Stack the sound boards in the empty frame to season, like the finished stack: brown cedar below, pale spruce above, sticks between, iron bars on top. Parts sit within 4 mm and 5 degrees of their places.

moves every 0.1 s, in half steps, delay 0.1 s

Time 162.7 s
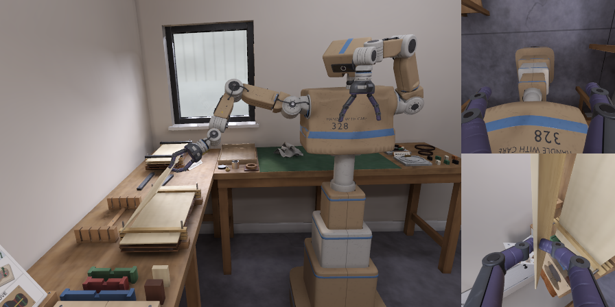C516 R433604554421543456548587499000t500492646i500507646e504528619 L628553542500600500400500503126t500575646i500426647e684486582

R534554503
R536552501
R534554499
R530562500
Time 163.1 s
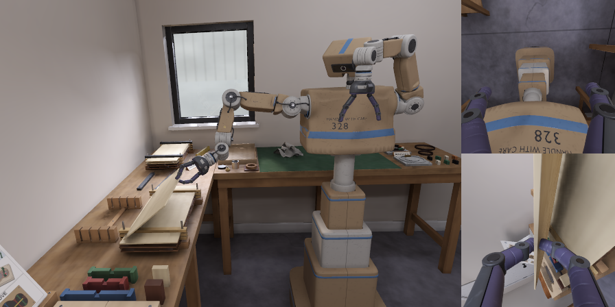C516 R439617554419537456543590498000t500492646i500507645e501538614 L628553542500600500400500503126t500575646i500426647e684486582

R524564500
R518566501
R514562503
R512558503
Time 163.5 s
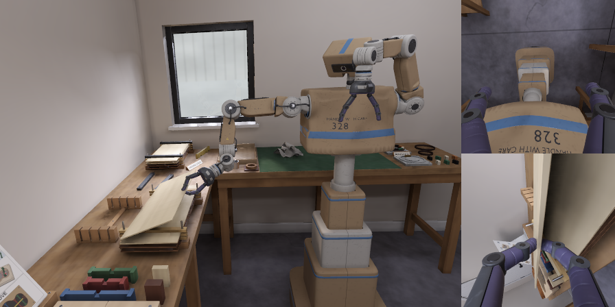C516 R444631553418537456542591498000t500493645i500507646e500551610 L628553542500600500400500503126t500575646i500426647e684486582

R510548501
R508538501i500463473
R506522502
hold
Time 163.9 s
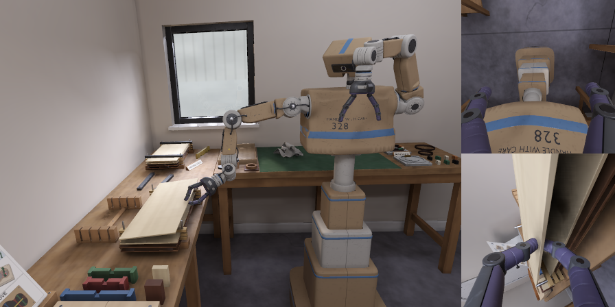C516 R446642554418537455542591498000t500494644i500508647e501562608 L628553542500600500400500503126t500575646i500426647e684486582

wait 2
Rt500522487i500462473
hold
R500494500
hold
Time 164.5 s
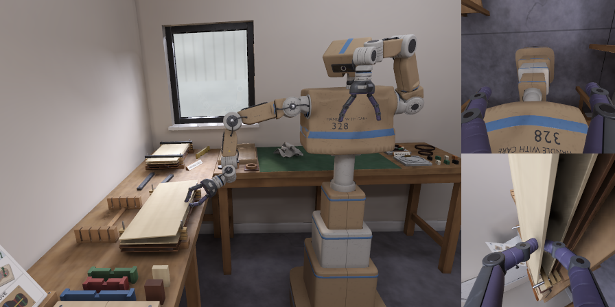C516 R446644554418537456542591498000t500494644i500508647e501563607 L628553542500600500400500503126t500575646i500426647e684486582

hold
hold
R500504502
R498512502t500517491i500469481
R496508504t500506497i500489495
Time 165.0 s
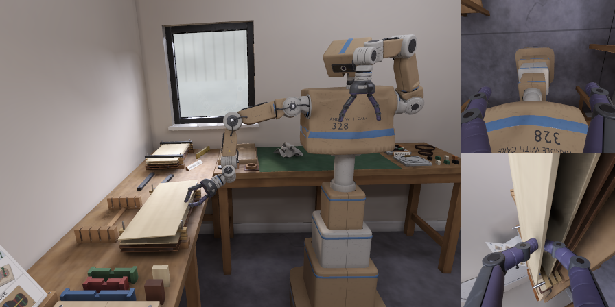C516 R445644553418537455542591498000t500494644i500509647e501563607 L628553542500600500400500503126t500575646i500426647e684486582

R498496504t500499500i500501500
R502490504t500497500i500502499
R508490501t500495500i500503499
R514496501
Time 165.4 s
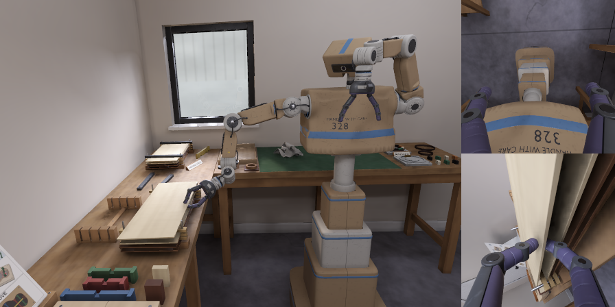C516 R444645553418537456542591498004t500492644i500512648e502564607 L628553542500600500400500503126t500575646i500426647e684486582

R520500500t500498500
R522504502
R522504502
R520502502
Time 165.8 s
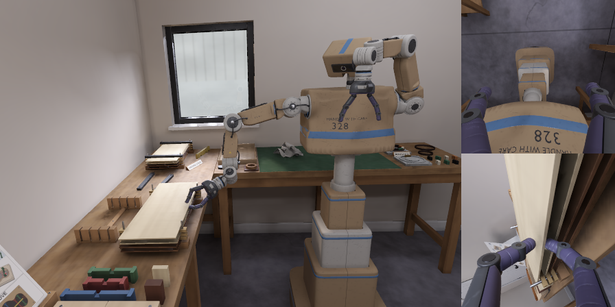C516 R447646553419537456542591498011t500489644i500516647e502565607 L628553542500600500400500503126t500575646i500426647e684486582

R516496501i500498499
R510490501t500499501i500500499
R502486502t500498501i500501500
R494488502t500497501i500501500
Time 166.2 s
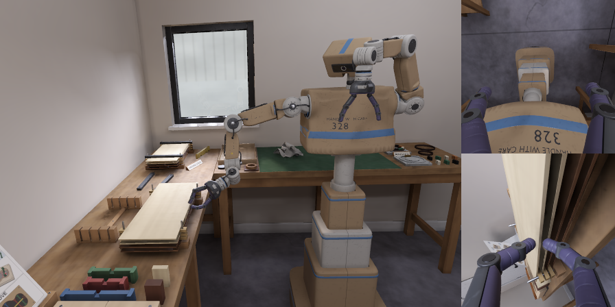C516 R450646553419537456542591498009t500488645i500514646e502565607 L628553542500600500400500503126t500575646i500426647e684486582

R490492503
R492494503
R500494502
R520486500
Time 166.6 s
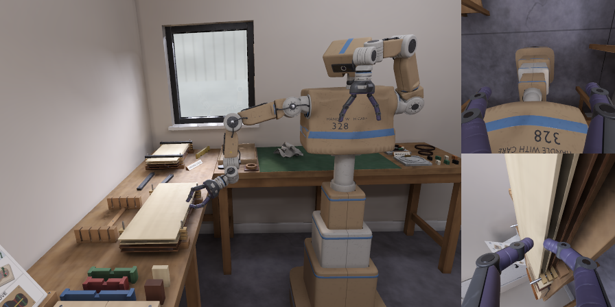C516 R448645553419537455542591498013t500486646i500515646e502564607 L628553542500600500400500503126t500575646i500426647e684486582

R538476503502500498500t500498500i500501500
R551466516507500491500
R552460530513498481500t500496500i500503500
R538462549518496469500
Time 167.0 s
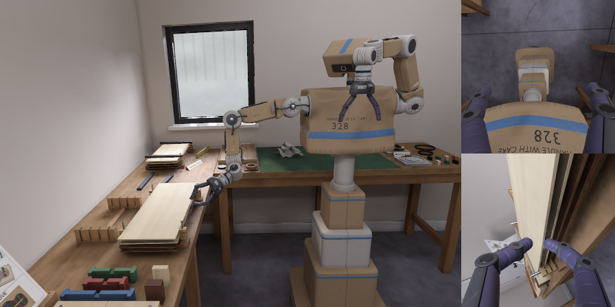C516 R455641554420540457545589500015t500484646i500516646e501559608 L628553542500600500400500503126t500575646i500426647e684486582

R519468567523496458500t500496500i500504500
R506474580528496454500
R503476584530498451500t500496500i500505500e525396538
R503474584530498449500
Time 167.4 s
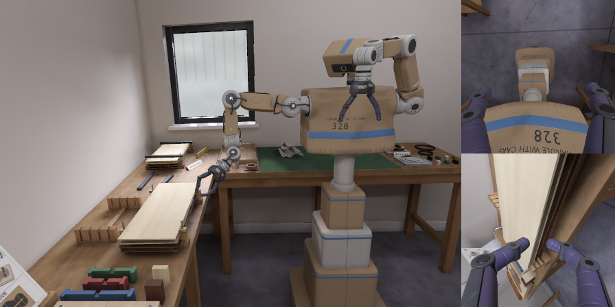C516 R460636566434565462565574514023t500480646i500519646e501535614 L628553542500600500400500503126t500575646i500426647e684486582

R503474584530498449500t500496500i500505500
R502476580530498449500i500503500
R502476578530498451500t500496500i500504500
R500476578530498451500
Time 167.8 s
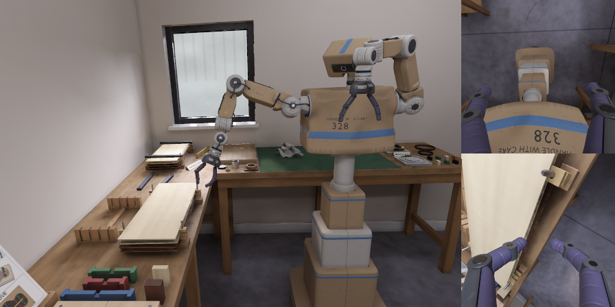C516 R461632583462590477585543529032t500475646i500524646e507520619 L628553542500600500400500503126t500575646i500426647e684486582

R502476576528498454500t500497500i500503500
R503480564525498460500
R502484548520498468500i500502500
R502490528511500483500i500501500
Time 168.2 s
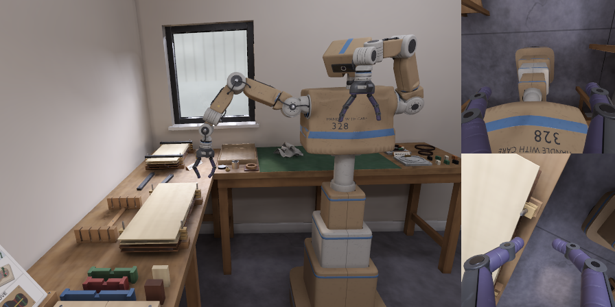C516 R462629598493600496593509536039t500472646i500527647e507518615 L628553542500600500400500503126t500575646i500426647e684486582

hold
hold
hold
hold
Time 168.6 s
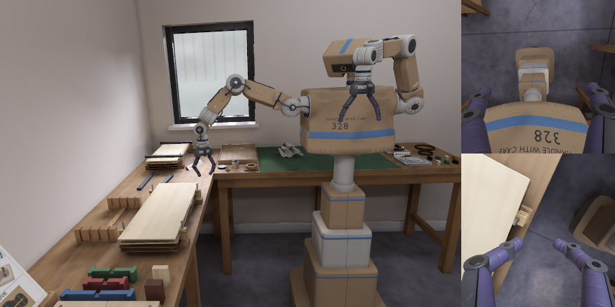C516 R462628601500600500593500536040t500472646i500528647e506519613 L628553542500600500400500503126t500575646i500426647e684486582

hold
R502498502
hold
R502498502
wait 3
B500498499
B501494497
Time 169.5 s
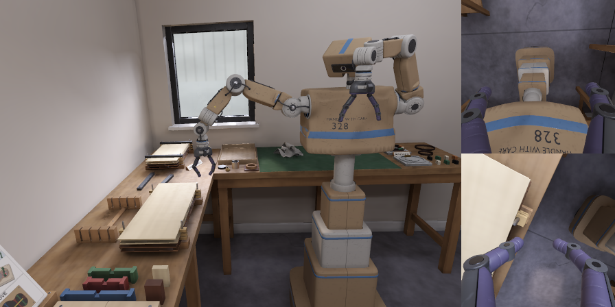C516 R462628601500600500593500536040t500472646i500528647e506519613 L628553542500600500400500503126t500575646i500426647e684486582

B503486493
B504478489
B505470485
B506464482
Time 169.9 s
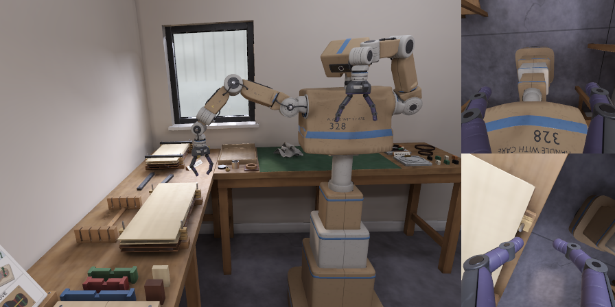C516 R457628603500600500594500534040t500472646i500528647e501520615 L622553542500600500400500505126t500575646i500426647e677486580

B507458479
B508452475
B508446472
B509442470
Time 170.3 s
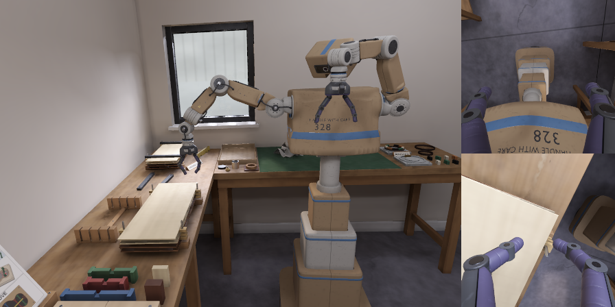C516 R439628612500600500596500528040t500472646i500528647e484520621 L601553541500600500401500511126t500575646i500426647e659486576

B510437468
B510435467
B510435467
B510433466
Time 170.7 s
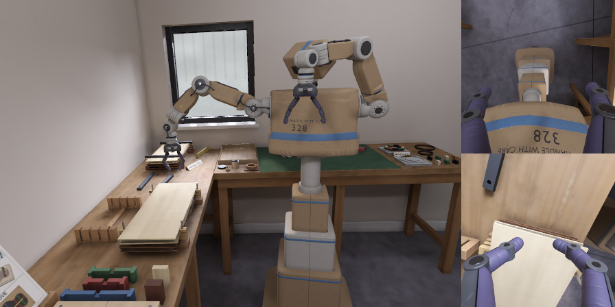C516 R414629628500600500598500520040t500472646i500528647e461520633 L569553542500600500402500520126t500575646i500426647e630486572

B510433466
B510435467
B510436468
B510440469
